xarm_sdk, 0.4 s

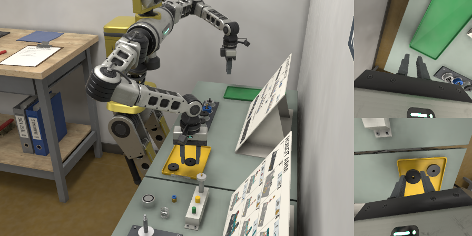R 281 -385 54, 0 0 -100, -99 -12 0, 39. L 340 331 102, 0 -1 -100, 21 -98 1, 20. Base. Camera 476 -1458 821, -19 85 -48, 98 21 -1
right.set_servo_cartesian([280.9, -385.0, 54.4, -179.8, -0.1, -83.2])
right.set_gripper_position(299)
left.set_servo_cartesian([339.7, 330.9, 101.7, 179.7, 0.0, 11.8])
left.set_gripper_position(155)
base.move(0.0, 0.0, 0.0)

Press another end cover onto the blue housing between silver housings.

right.set_servo_cartesian([279.8, -314.2, 78.2, -180.1, 0.2, -74.5])
right.set_gripper_position(222)
left.set_servo_cartesian([339.6, 331.2, 101.6, 179.6, 0.0, 11.8])
base.move(0.1, 0.0, 0.0)
